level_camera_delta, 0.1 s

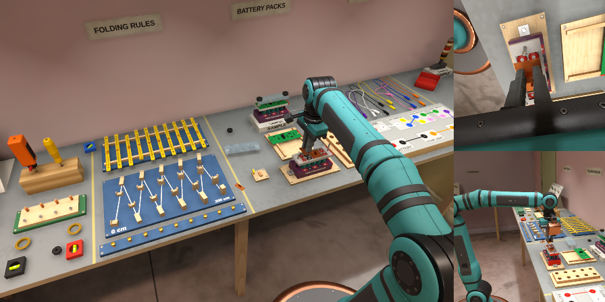R 268 681 770, -1 100 -1, -33 0 94, 12. Camera 809, -1 67 74, 100 2 0

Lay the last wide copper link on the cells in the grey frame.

R501523500500500500496
